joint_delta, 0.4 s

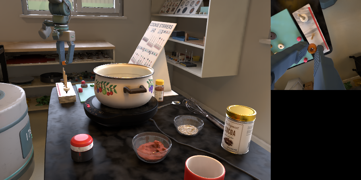R joints -59 29 110 3 41 6, 290 440 162, -2 2 -100, -77 63 3, 21. Torso joints 146. Base. Camera 284 -710 397, 29 90 -32, 95 -30 2

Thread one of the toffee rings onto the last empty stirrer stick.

R504512530503459492495 B500500500
